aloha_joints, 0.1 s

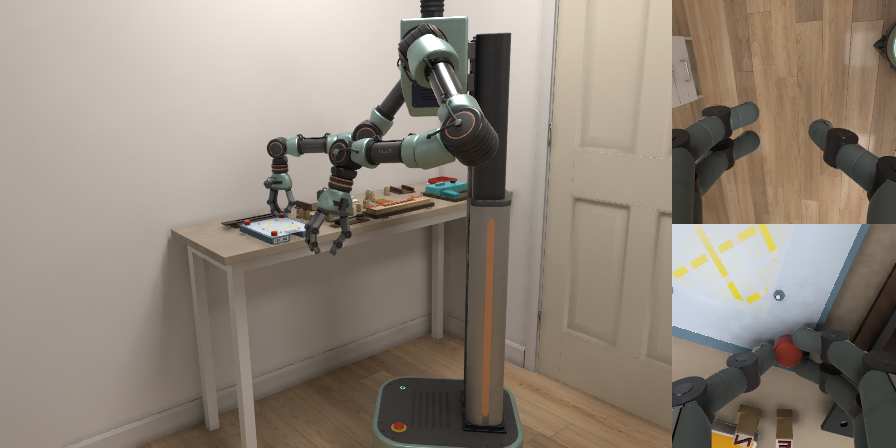R joints 31 3 57 3 -88 21, 579 -264 42, 0 0 -100, 92 -38 0, 11, tips 0 -14 144, 12 14 146, -12 14 146. L joints -37 50 132 23 -76 73, 309 372 112, 25 14 -96, -74 -60 -29, 35, tips 0 27 146, 12 -26 147, -12 -25 146. Torso joints 824. Base. Camera 47 1743 539, 16 -95 -26, -99 -16 -3
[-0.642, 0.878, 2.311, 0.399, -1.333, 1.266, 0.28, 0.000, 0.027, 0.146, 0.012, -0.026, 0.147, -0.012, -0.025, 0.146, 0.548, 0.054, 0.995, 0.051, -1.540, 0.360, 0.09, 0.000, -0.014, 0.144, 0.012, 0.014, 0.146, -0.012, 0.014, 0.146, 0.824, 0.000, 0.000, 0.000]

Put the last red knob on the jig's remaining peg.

[-0.641, 0.877, 2.311, 0.399, -1.333, 1.265, 0.28, 0.000, 0.027, 0.146, 0.012, -0.025, 0.147, -0.012, -0.025, 0.146, 0.547, 0.054, 0.993, 0.051, -1.537, 0.360, 0.00, 0.000, -0.006, 0.141, 0.012, 0.008, 0.144, -0.012, 0.007, 0.144, 0.824, 0.000, 0.000, 0.000]
